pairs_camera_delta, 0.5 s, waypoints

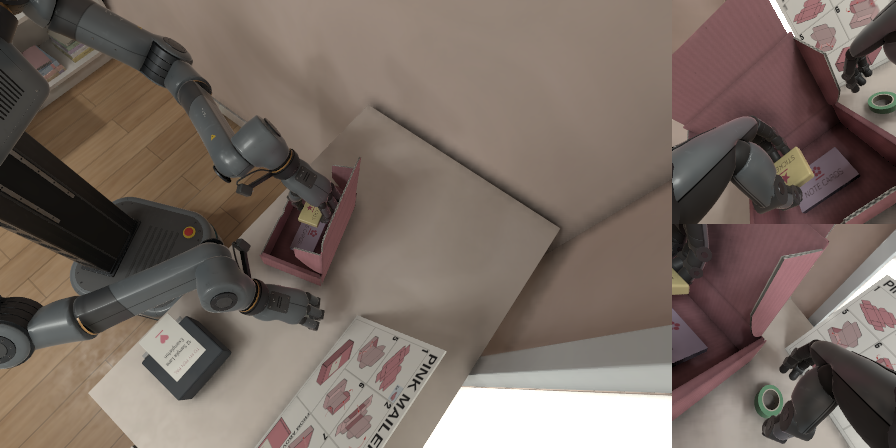R -88 178 820, 0 38 93, 99 16 -6, 66, tips 17 5 123, 27 88 125, 6 88 125, -16 88 121. L -50 -30 862, 1 39 92, -93 -35 15, 43, tips 17 -14 124, 26 -74 125, 6 -74 124, -15 -74 121. Base. Camera 878, 1 -38 -92

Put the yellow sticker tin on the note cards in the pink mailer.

R: position x=+4 y=+12 z=+29 grip=+1 thumb thumb_x=+0 thumb_y=+0 thumb_z=+0 index index_x=+0 index_y=+0 index_z=+0 middle middle_x=+0 middle_y=+0 middle_z=+0 ring ring_x=+0 ring_y=+0 ring_z=+0 | L: position x=+3 y=+18 z=+49 grip=-15 thumb thumb_x=+1 thumb_y=-13 thumb_z=-2 index index_x=-1 index_y=+7 index_z=-1 middle middle_x=+0 middle_y=+3 middle_z=+0 ring ring_x=+0 ring_y=+2 ring_z=+0 | base forward=+0 left=+0 turn_left=+0.0
